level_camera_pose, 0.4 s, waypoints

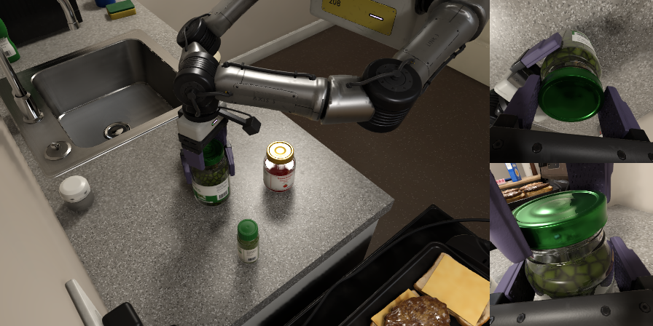R -93 658 583, 22 0 -98, -98 0 -22, 83. L -93 595 584, 0 100 -1, -51 -1 -86, 69. Base. Camera 740, -2 74 68, 100 3 0
R477665396522500402402500478083 L477649396500600499449499414069 B500500500

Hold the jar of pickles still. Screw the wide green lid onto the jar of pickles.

R477664396522500402402500478073 L476649395499600500449500414059
